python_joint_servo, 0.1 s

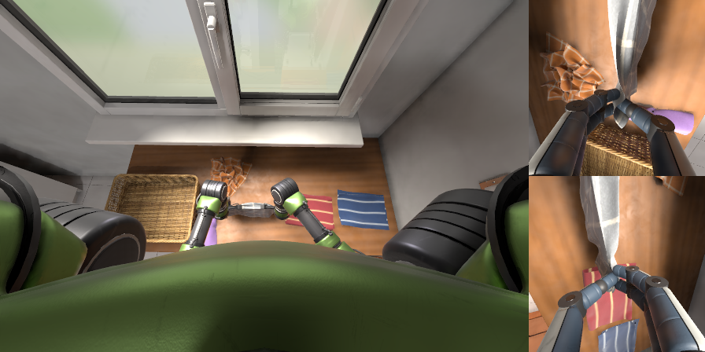R joints -36 -19 106 14 -105 38, 287 -71 162, 30 0 -95, 95 0 30, 0, tips 0 -8 145, 12 3 146, -12 3 147. L joints -12 -24 108 5 -106 13, 287 175 147, 28 0 -96, -96 0 -28, 0, tips 0 7 145, 12 -4 147, -12 -5 146. Torso joints 824. Base. Head 0 69. Camera 87 0 1054, 36 0 -93, 0 -100 0
right.servo_j([-0.630, -0.328, 1.855, 0.236, -1.841, 0.662])
right.gripper.move(0.000)
right.move_thumb(0.000, -0.008, 0.145)
right.move_index(0.012, 0.003, 0.146)
right.move_middle(-0.012, 0.003, 0.147)
left.servo_j([-0.210, -0.423, 1.877, 0.092, -1.858, 0.219])
left.gripper.move(0.000)
left.move_thumb(0.000, 0.007, 0.145)
left.move_index(0.012, -0.004, 0.147)
left.move_middle(-0.012, -0.005, 0.146)
torso.move(0.824)
base.move(0.000, 0.000, 0.000)
head.move(-0.001, 1.200)

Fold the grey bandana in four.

right.servo_j([-0.625, -0.332, 1.892, 0.218, -1.851, 0.660])
right.move_thumb(0.000, 0.012, 0.134)
right.move_index(0.012, -0.013, 0.138)
right.move_middle(-0.012, -0.014, 0.138)
left.servo_j([-0.212, -0.436, 1.918, 0.086, -1.852, 0.221])
left.move_thumb(0.000, -0.015, 0.133)
left.move_index(0.012, 0.015, 0.138)
left.move_middle(-0.012, 0.011, 0.138)
